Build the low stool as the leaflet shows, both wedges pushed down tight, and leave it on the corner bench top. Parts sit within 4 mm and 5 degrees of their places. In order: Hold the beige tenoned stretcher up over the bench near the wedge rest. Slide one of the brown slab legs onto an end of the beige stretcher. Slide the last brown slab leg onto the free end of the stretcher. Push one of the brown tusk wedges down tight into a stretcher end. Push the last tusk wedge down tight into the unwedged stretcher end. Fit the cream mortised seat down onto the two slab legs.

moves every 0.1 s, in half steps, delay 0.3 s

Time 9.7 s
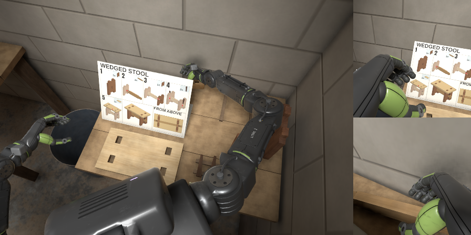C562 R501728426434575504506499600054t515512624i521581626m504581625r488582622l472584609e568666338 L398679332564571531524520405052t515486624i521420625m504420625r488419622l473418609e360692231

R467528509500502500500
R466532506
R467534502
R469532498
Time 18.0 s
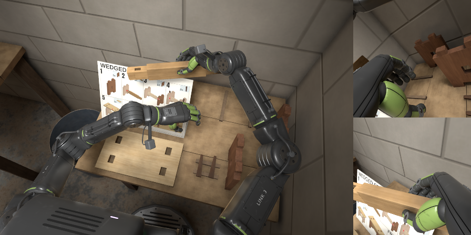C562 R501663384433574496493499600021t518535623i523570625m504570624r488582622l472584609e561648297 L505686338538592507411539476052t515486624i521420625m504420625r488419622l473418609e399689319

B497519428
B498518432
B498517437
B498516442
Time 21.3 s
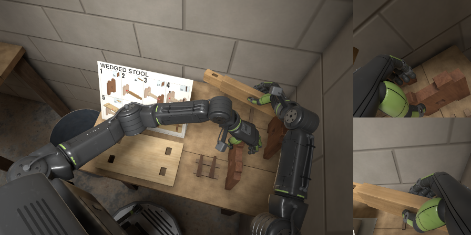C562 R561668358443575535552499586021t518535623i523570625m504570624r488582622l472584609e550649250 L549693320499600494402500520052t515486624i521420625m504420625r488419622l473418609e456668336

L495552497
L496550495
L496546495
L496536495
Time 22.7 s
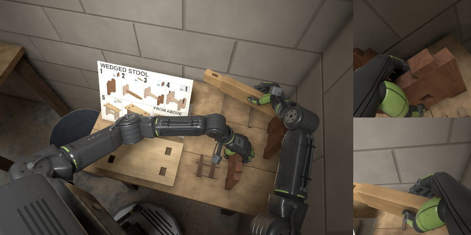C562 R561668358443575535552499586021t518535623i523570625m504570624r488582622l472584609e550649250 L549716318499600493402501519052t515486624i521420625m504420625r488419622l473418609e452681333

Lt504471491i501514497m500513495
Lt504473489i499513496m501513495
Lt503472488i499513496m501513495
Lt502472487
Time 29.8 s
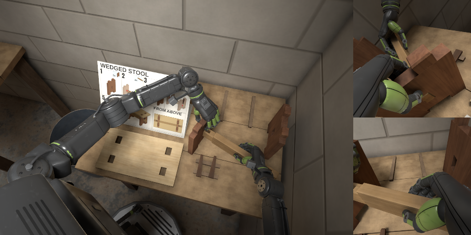C562 R556725327447575539558498582021t517534623i523570625m504570624r488582622l472584609e555677214 L519716356498600493426503568018t520463623i523430625m504432623r488419622l473418609e437676347

R476494514
R482494511
R486496508
R490496506 L494504499500500500500
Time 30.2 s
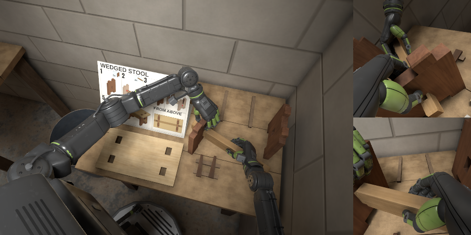C562 R549725332446575539558498582021t517535623i523570625m504570624r488582622l472584609e555676219 L519716356498600493426503568018t520463623i523430625m504432623r488419622l473418609e437676347

R491494504 L493504500498500499500
R488492505499500497500 L490504501498500496500
R488490505 L488504500496500495500
R488492505 L487504502496500495500
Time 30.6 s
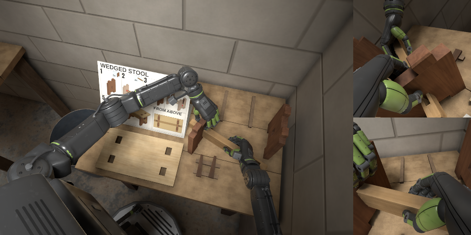C562 R547725334447575539558498582021t517535623i523570625m504570624r488582622l472584609e555676220 L519716356498600493426503568018t520464623i523430625m504432623r488419622l473418609e437676347

R489494503498498499500 L490504501498500496500
R490494501
L495504497498500499500
hold
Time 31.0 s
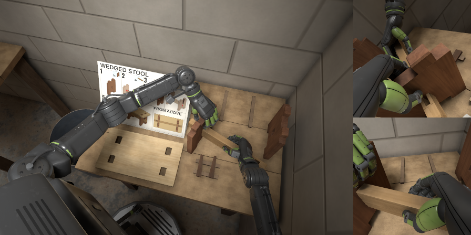C562 R546725335448576539558498581021t517534623i523570625m504570624r488582622l472584609e555676221 L517716357501600491427507567017t520463623i523430625m504432623r488419622l473418609e435677348

hold
R493498500t501511496i500495499m500495498
R495496501501500498500t500499500i500499500m500499500
Rt500498500i500502500m500502500r500502500l500502500
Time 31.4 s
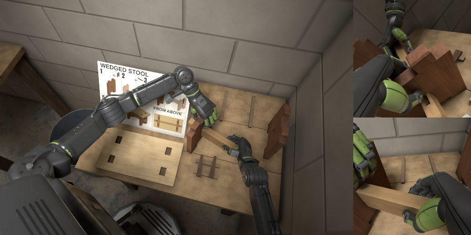C562 R546724335448577538558499582021t517535623i523570625m504570624r488582622l472584609e555675221 L517716357503599490427509567017t520463623i523430625m504432623r488419622l473418609e434677348

R496496500t500497500i500504500m500504500r500505500l500505500
Rt500486501i500511500m500512501r500511500l501506500
Rt499480501i499511500m500512501r500508500
Rt499484501i498506500m500506501r500501500l500501500
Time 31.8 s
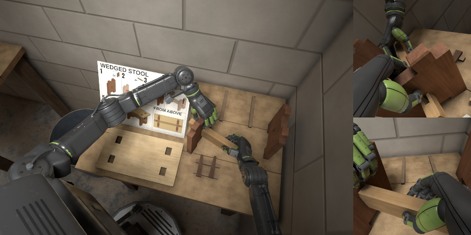C562 R545724335448577538558498582025t516532623i523572625m504571624r488582622l472585609e555675222 L517716357503599490427509567017t520462622i523429625m504431624r488419622l473418609e434677348

Rr500495500l500497500
Rr500492500l499497500
Rr500493500
R498500496l500497500
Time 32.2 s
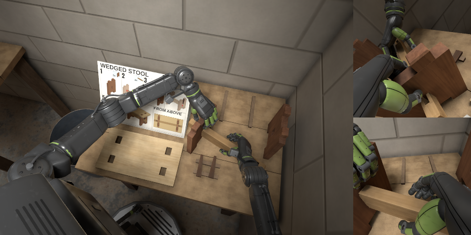C562 R545724335448577538557498582053t515514624i522582625m504582625r488590622l473590609e555675222 L517716357503599490427509567017t520462622i523429625m504431624r488419622l473418609e434677348

hold
hold
Rl500499500
hold
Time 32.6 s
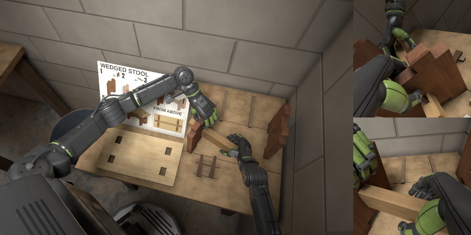C562 R545724335448577538558498582054t515513624i521581625m504581625r488582622l472586609e555675221 L517716357503599490427509567017t520462622i523429625m504431624r488419622l473418609e434677348

hold
R505486496t500503500i500498500m500499500r500499500l500499500
R514474492t500508500i499496500m500498500
R525460485t500501500i500499500m500499500
R531448479500502500500t500498500
R538432483499506497500
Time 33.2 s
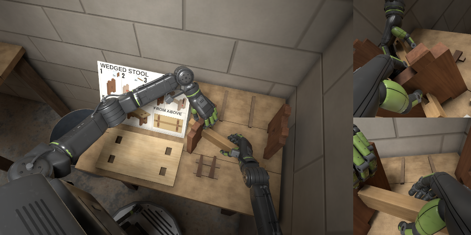C562 R547723334448577538558498582052t515514624i521580625m504581625r488581622l472583609e555675221 L517716357503599490427509567017t520462622i523429625m504431624r488419622l473418609e434677348

R535426495500512496500i500501500e513460494
R530420520501524494500
R521424540501532491500
R515426550500536488500
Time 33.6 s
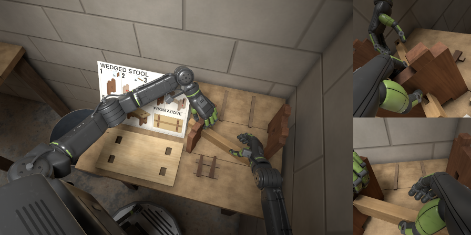C562 R554711331451577540560497580051t515514624i521580625m504580625r488581622l472583609e557670217 L517716357502599490427509567017t521462622i523429625m504431624r488419622l473417609e434677348

R516428548500536488500
R521432544501538491500
R524440539501538494500
R525452528501536494500
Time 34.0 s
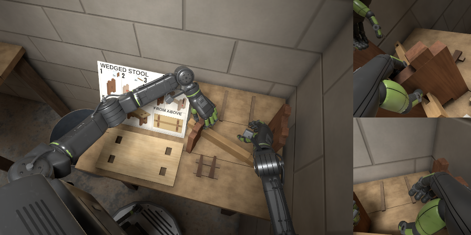C562 R560695340467580550577493563051t515514624i521580625m504580625r488581622l472583609e559663222 L517716357502599490427508568017t521462622i523428625m504431624r488419622l473417609e435677348

R529462517500536496500
R533474507501538498500e490484538 Li499513497
R534486497500538500500
R540496486499538502500
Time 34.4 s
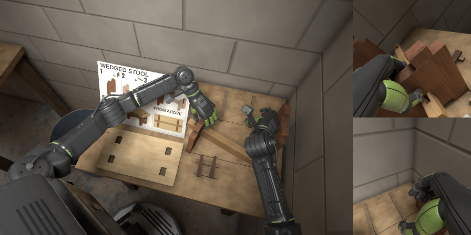C562 R567683348485581557591489540052t515514624i521580625m504580625r488581622l472583609e557659233 L517716357502599490427508567017t522461622i522428625m504431624r488419622l473417609e435677348

R543506478500536504500 Lt498477489
R546514473500536504500
R545518470500536504500
R545520470500536507500
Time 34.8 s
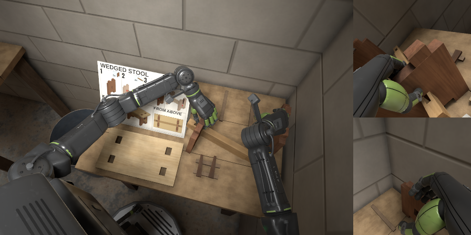C562 R576681346501581559599490512052t515514624i521580625m504580625r488581622l472583609e555656239 L517716357502599490427508567016t523460621i522427626m504431624r488419622l473417609e435677348

R542518471500534507500e495500513
R536512474500530504500
R528508479501524503500
R517506487501516503500
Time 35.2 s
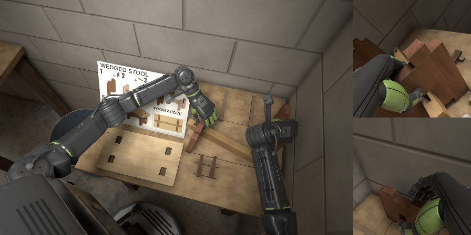C562 R587686340512581557599495485052t515514624i521580625m504580625r488581622l472583609e554658240 L517716357502599490427508567016t523460621i522427626m504431624r488419622l473417609e435677348

R509504492499510502500
R503500495
hold
hold
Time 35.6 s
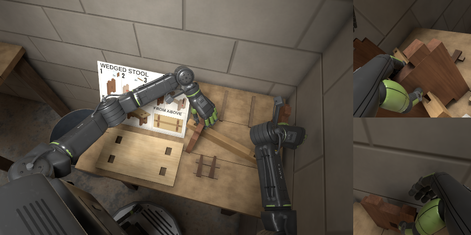C562 R593688337519581555595498470052t515514624i521580625m504580625r488581622l472583609e553658241 L517716357502599490427508567016t523460621i522427626m504431624r488419622l473417609e435677348

R502506504
R507514508501500503500
R507524516
R509530521
R508536523
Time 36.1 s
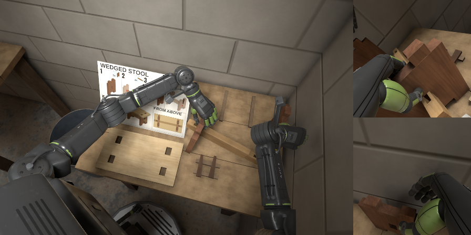C562 R594690337519582554595498469052t515514624i521580625m504580625r488581622l472583609e553659242 L517716357502599490426508567016t523460621i522427626m504431624r488419622l473417609e435677348

R506536522
R506534522
R505534524
R504530521
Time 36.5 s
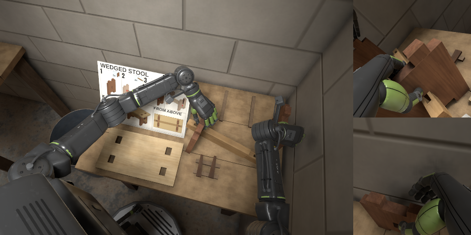C562 R597697342518582554595500468052t515514624i521580625m504580625r488581622l472583609e550661247 L517716357502599490427508567016t523460621i522427626m504431624r488419622l473417609e435677348

R503526518
R504520514
R501514510
R498506503
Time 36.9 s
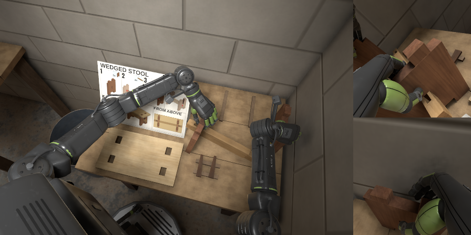C562 R598705347518582554595500468052t515514624i521580625m504580625r488581622l472583609e545664254 L517716357502599490427508567016t523460621i522427626m504431624r488419622l473417609e435677348

hold
hold
hold
Rt501507500i500492500m500493500
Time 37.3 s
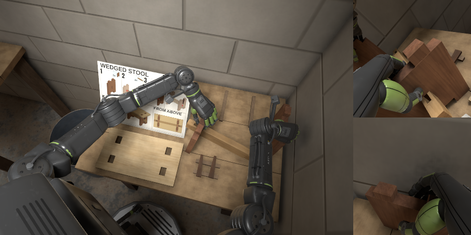C562 R599708349519582554595499468052t515514624i521580625m504580625r488581622l472583609e542665257 L517716357502599490427508567016t523460621i522427626m504431624r488419622l473417609e434677348

Rt501517501i501494501m499493502
Rt502525497i501486498m500487496
Rt504530492i501486497m500487495
Rt505530489i500486497m501487495
Rt504528488i500487496m501488495
Rt503529487
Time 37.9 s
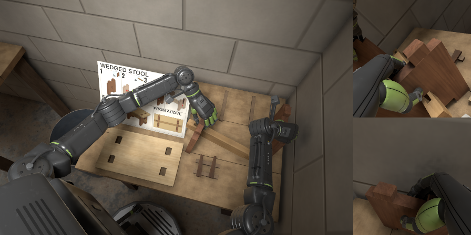C562 R599708349519582554595499468029t516528625i522572626m503572626r488581622l472583609e542665257 L517716357502599490427508567016t523460621i522427626m504431624r488419622l473417609e434677348

R498496499502498501500m501487494
hold
R497496498500500500500
R497496498
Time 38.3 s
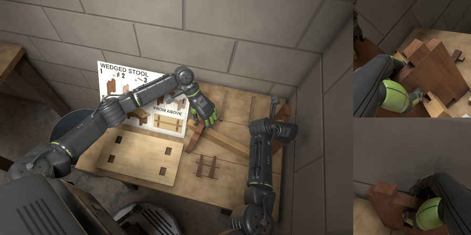C562 R599708349519582554595499468018t518536623i524569625m504569623r488581622l472583609e542665257 L517716357502599490427508567016t524460621i522427626m504431624r488419622l473417609e434677348

hold
R498494496
R498484499 L494502499
R498470496 L493502500498502496500
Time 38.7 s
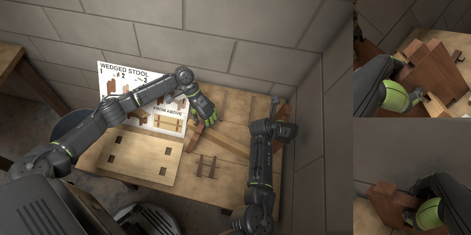C562 R599708349518582555595500469018t518536623i524569624m505569623r488581622l472583609e542665257 L517716357502599490427508567016t524460621i522427626m504431624r488419622l473417609e434677348

R492452482501502498500e519478483 L490502501
R486448460501504498500 L490502501499502495500
R480472431500508500500 L490502501497502494500
R473502408500512500500 L490502501497502494500
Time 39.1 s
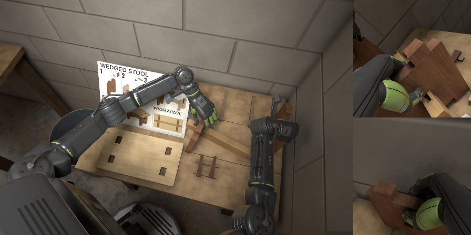C562 R599705349518582555595500469018t518535623i524569624m505568623r488581622l472583609e543665257 L517716357502599489427509568016t524460621i522426626m504431624r488419622l473417609e434677348

R466508399500516500500 L489502503497502494500
R461496399501520498500e527508430 L489502503495502493500i500511498
R460482405499522497500e521498440 L488500505495502493500
R461476412499522497500e514502452 L486500504495502493500
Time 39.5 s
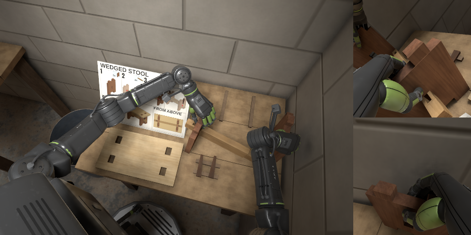C562 R594702333523582553592499462018t518535623i524569624m505568623r488581622l472583609e551664243 L516716358505599488429512569016t524460621i522426626m504431624r488419622l473417609e433678348

R462490438499516497500e506506473 L488500505495504493500
R463508467499510497500e500510493 L488500505495504493500
R474516489500506500500e495514504 L488500505495502493500
R481514501e494510510 L488502505495502493500
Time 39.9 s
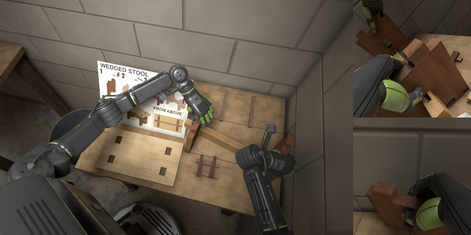C562 R587699314532581549585498448018t518535623i524569624m505568623r488581622l472583609e556666229 L514716359509599485430517570016t524460621i522426626m504431624r488419622l473417609e431679349

L490500506495504493500
L490500506497502494500
R498496499 L493500505497502494500
L494502503i500509499
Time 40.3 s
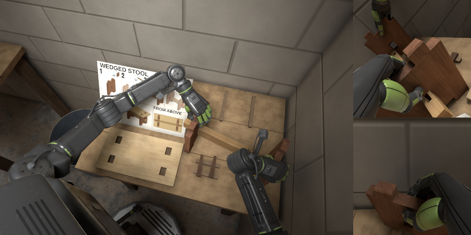C562 R582703312534581548584498445018t518535623i524569624m505568623r488581622l472583609e556668228 L512717359513598482433522571016t524459621i522425626m504431624r488419622l473417609e430680349

L494502503498500496500
L493502505498500496500
L494502503498500496500
L495502504498500496500
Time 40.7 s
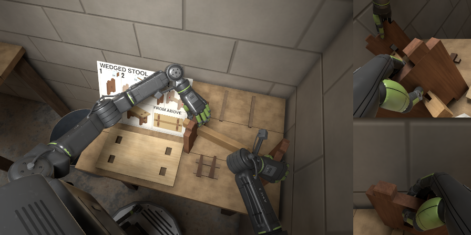C562 R582703312534581548584498445018t518535623i524569624m505568623r488581622l472583609e556668228 L512717360515597481435524572016t525459621i522425626m504431624r488419622l473417609e429680349

L496502502
hold
hold
hold
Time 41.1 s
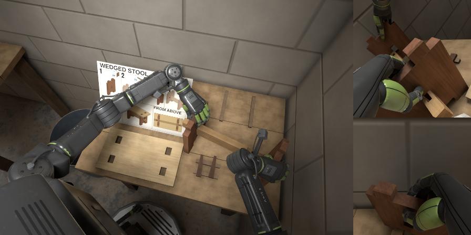C562 R582703312534581548584498445018t518535623i524569624m505568623r488581622l472583609e556668228 L511717360516597480435526572016t525459621i522425626m504431624r488419622l473417609e429681349

R497492501
hold
hold
hold
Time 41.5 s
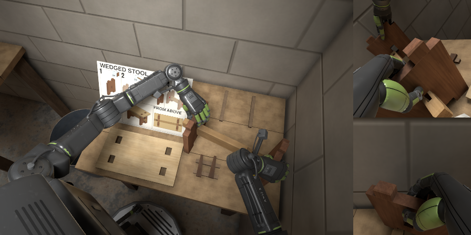C562 R582704312534581548584498445018t518535623i524569624m505568623r488581622l472583609e556668228 L511717360516597480436526572016t525459621i522425626m504431624r488419622l473417609e429681349

R496498502501498498500
R496502507501496498500
R496504511500494500500
R496504514502494501500
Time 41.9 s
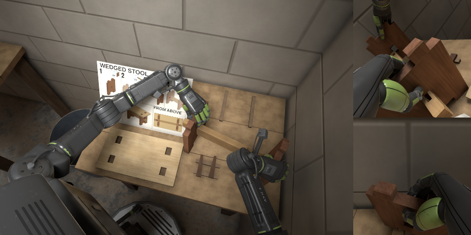C562 R582703312534581548584498445018t518535623i524569624m505568623r488581622l472583609e556668228 L511717360516597480436526572016t525459621i522425626m504431624r488419622l473417609e429681349

R496506514502494501500
R497506512503494499500
R497504510501494498500
R497502510
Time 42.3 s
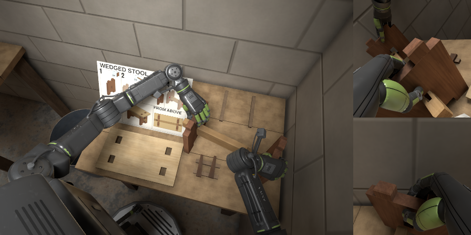C562 R582705315531580550586499449018t518535623i524569624m505568623r488581622l472583609e555669229 L511717360516597480436526572016t525459621i522425626m504431624r488419622l473417609e429681349

R497498505500498500500
hold
hold
hold
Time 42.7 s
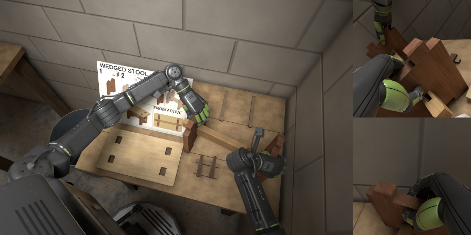C562 R582707317530580552588498452018t518535623i524569624m505568623r488581622l472583609e555670230 L511717360516597480436526572016t525459621i522425626m504431624r488419622l473417609e429681349

R495492501
R490492506
R486492508
R485494505
